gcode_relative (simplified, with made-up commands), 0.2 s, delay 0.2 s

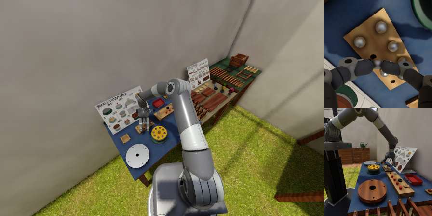R 610 256 847, -11 0 -99, -99 3 11, 11, tips 0 -19 158, 30 111 169, 0 15 160, -30 108 169. Base. Camera 18 151 1703, 66 -6 -75, -9 -100 0

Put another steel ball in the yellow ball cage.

G91 G1 X-26.8 Y-26.1 Z15.9 A0.2 B1.5 C-2.2 S0.0
M100 (index) 0.0 -4.7 2.4
M100 (ring) 0.0 -3.6 1.4
